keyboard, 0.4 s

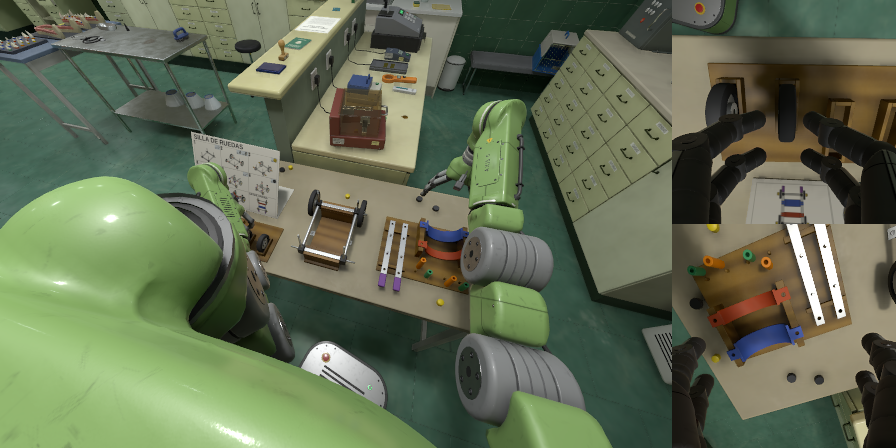R 345 521 447, 0 100 -1, -82 0 57, 126, tips 18 -74 147, 18 74 147, -18 74 147, -18 -74 147. L -350 690 450, 1 100 -1, -96 1 29, 31, tips 19 23 146, 18 -23 146, -18 -23 146, -18 23 147. Base. Head 30 55. Camera 791, 0 83 56, 100 0 0

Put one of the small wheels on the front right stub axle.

L> a3 f3 s1 x1
